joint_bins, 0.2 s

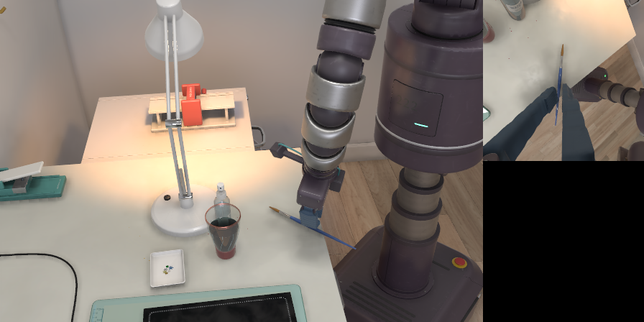R joints -11 21 8 22 -30 14 -88, 482 -43 44, -23 -21 -95, -91 -31 28, 14. Torso joints 264. Camera 1233 451 863, -59 -54 -60, -66 75 -4

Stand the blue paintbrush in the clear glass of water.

120 127 101 132 135 126 202 31 128
